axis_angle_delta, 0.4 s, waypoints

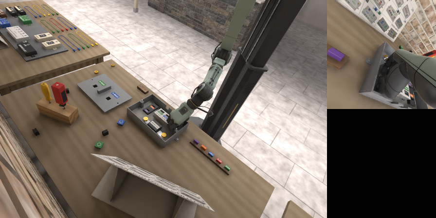R 368 417 19, 11 -13 -98, 79 61 1, 4, tips 22 40 129, 24 73 131, 8 52 90, -13 48 79. Base. Camera 585 1077 835, -14 -69 -71, -99 2 17

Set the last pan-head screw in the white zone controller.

position: 0.9 -1.4 4.8; rotation: 0.22 0.98 0.00 1.0; gripper: 0.5; thumb: 0.1 -0.1 0.0; index: 0.0 0.1 0.0; middle: 0.0 0.0 0.0; ring: 0.0 0.0 0.0
